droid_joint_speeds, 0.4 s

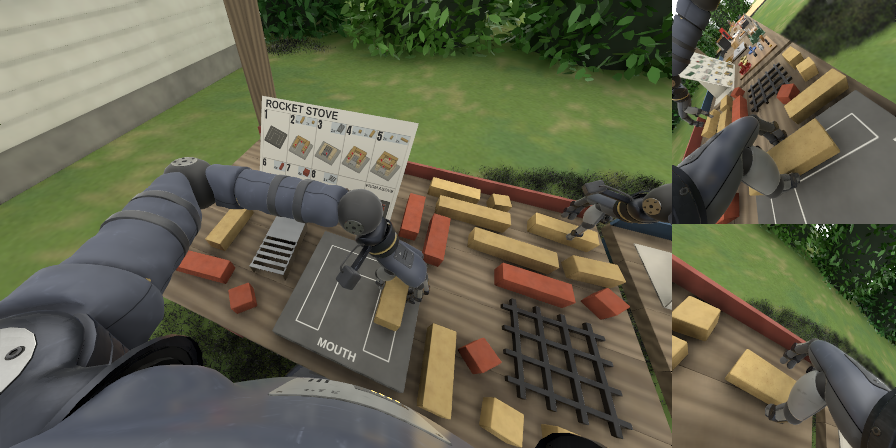R joints 81 69 -93 74 71 -44 32, 613 -535 853, 0 0 -100, 96 -30 0, 65, tips 15 7 125, 24 87 126, 6 87 125, -10 40 66, -21 39 60. L joints 74 23 -88 120 78 -56 -5, 323 -74 873, 0 0 -100, 18 98 0, 42, tips 16 -17 124, 24 -74 125, 6 -74 125, -10 -43 56, -22 -42 51. Torso joints 639. Base. Camera 123 15 1342, 59 12 -80, 21 -98 0

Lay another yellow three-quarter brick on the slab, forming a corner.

[-0.12, -0.05, -0.01, -0.07, -0.02, 0.13, 0.03, 0.68, 0.000, 0.035, 0.000, 0.000, -0.037, 0.000, 0.000, -0.040, 0.000, 0.000, 0.000, 0.000, 0.000, 0.000, 0.000, -0.07, 0.00, -0.06, -0.03, -0.09, 0.05, -0.03, 0.71, -0.005, 0.065, 0.027, 0.002, -0.034, 0.010, 0.001, -0.034, 0.013, 0.000, 0.000, 0.000, 0.000, 0.000, 0.000, 0.000, 0.000, 0.000, 0.000]
